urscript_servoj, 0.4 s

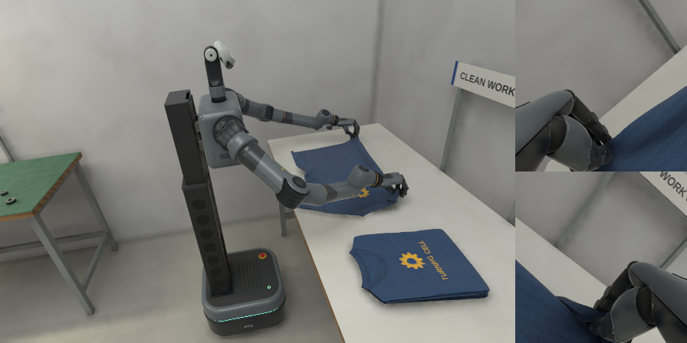R joints 37 52 -59 79 -13 -30 91, 732 -255 861, 47 0 -88, 88 -1 47, 0, tips 15 36 124, 24 49 124, 6 49 125, -13 46 120. L joints 42 43 -44 41 -52 12 114, 792 330 864, 46 -9 -88, -87 16 -47, 1, tips 16 -36 124, 24 -53 125, 6 -54 126, -13 -48 121. Torso joints 662. Base. Camera 75 -1249 1655, 7 86 -51, 98 -14 -11
servoj([0.6409, 0.9044, -1.0310, 1.3808, -0.2207, -0.5289, 1.5870]) # right
rq_move(255) # right
set_thumb([0.015, 0.036, 0.124]) # right
set_index([0.024, 0.049, 0.124]) # right
set_middle([0.006, 0.049, 0.125]) # right
set_ring([-0.013, 0.046, 0.120]) # right
servoj([0.7339, 0.7466, -0.7629, 0.7222, -0.9156, 0.2083, 1.9918]) # left
rq_move(252) # left
set_thumb([0.016, -0.036, 0.124]) # left
set_index([0.024, -0.053, 0.125]) # left
set_middle([0.006, -0.054, 0.126]) # left
set_ring([-0.013, -0.048, 0.121]) # left
set_torso([0.662])
set_base([0.000, 0.000, 0.0000])

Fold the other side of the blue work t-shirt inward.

servoj([0.6488, 0.8091, -1.0117, 1.2255, -0.2858, -0.4586, 1.6049]) # right
set_thumb([0.019, 0.058, 0.116]) # right
set_index([0.023, 0.038, 0.120]) # right
set_middle([0.006, 0.042, 0.122]) # right
servoj([0.7800, 0.5810, -0.6224, 0.4908, -0.8428, 0.2613, 1.7218]) # left
rq_move(255) # left
set_thumb([0.019, -0.057, 0.116]) # left
set_index([0.023, -0.040, 0.121]) # left
set_middle([0.006, -0.046, 0.122]) # left
set_base([0.000, 0.000, 0.0002])
